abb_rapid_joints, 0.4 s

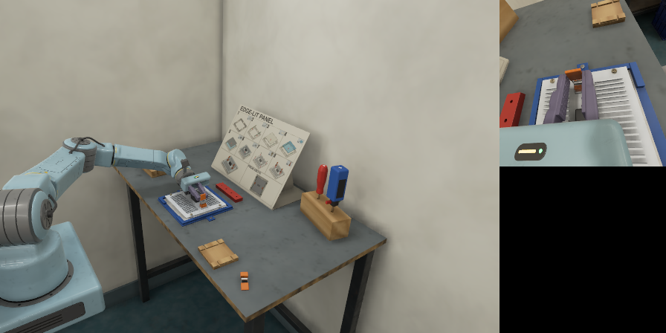R joints -66 94 -75 77 -140 -88 128, 573 143 860, 1 -96 -29, -100 -1 0, 19. Torso joints 529. Base. Camera 71 -796 1481, 55 72 -43, 81 -59 4
MoveAbsJ [-66.0,93.8,-74.6,77.3,-140.5,-88.0,128.1], vmax, fine, tool0;
g_MoveTo 18.5;
Set_torso [529.0];
Set_base [0.0,0.0,0.0];

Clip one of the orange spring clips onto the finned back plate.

MoveAbsJ [-66.0,93.9,-74.4,77.2,-140.2,-87.9,128.3], vmax, fine, tool0;
g_MoveTo 0.0;
Set_base [0.0,0.1,0.0];
